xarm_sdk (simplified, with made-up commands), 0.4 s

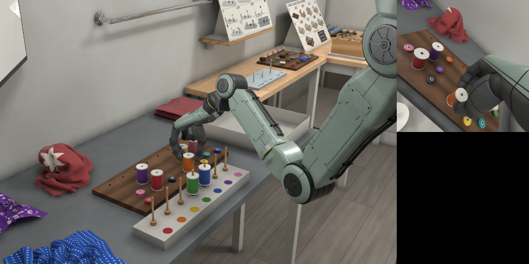R 657 130 70, 0 0 -100, 80 60 0, 34, tips 19 29 149, 30 82 150, 8 82 150, -13 48 80. Base. Camera -435 684 701, 80 -43 -41, -47 -88 1
arm.set_servo_cartesian([656.6, 130.5, 69.8, -179.8, -0.2, 127.0])
arm.set_gripper_position(249)
arm.move_thumb(19.2, 29.4, 148.8)
arm.move_index(30.3, 82.2, 150.2)
arm.move_middle(7.7, 82.3, 150.1)
arm.move_ring(-13.5, 48.0, 79.7)
base.move(0.0, 0.0, 0.0)

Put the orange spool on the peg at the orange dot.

arm.set_servo_cartesian([656.7, 130.5, 65.7, -180.0, -0.1, 127.0])
arm.set_gripper_position(97)
arm.move_thumb(19.6, 34.1, 148.0)
arm.move_index(30.6, 77.3, 149.5)
arm.move_middle(7.7, 76.7, 149.8)
arm.move_ring(-13.5, 47.9, 79.7)
base.move(0.1, 0.0, 0.0)
